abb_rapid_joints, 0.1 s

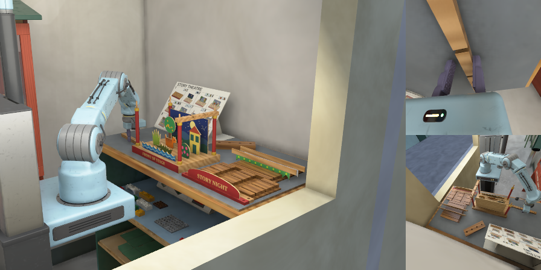R joints -44 68 3 51 -23 72 -56, 543 497 23, 0 1 -100, -99 11 0, 34. Torso joints 586. Camera -467 -1150 603, 64 71 -28, 75 -67 1
MoveAbsJ [-44.4,67.6,3.4,51.2,-23.3,71.6,-56.0], vmax, fine, tool0;
g_MoveTo 34.2;
Set_torso [586.4];

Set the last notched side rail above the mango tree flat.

MoveAbsJ [-44.5,67.6,3.3,51.2,-23.2,71.6,-55.6], vmax, fine, tool0;
g_MoveTo 0.2;
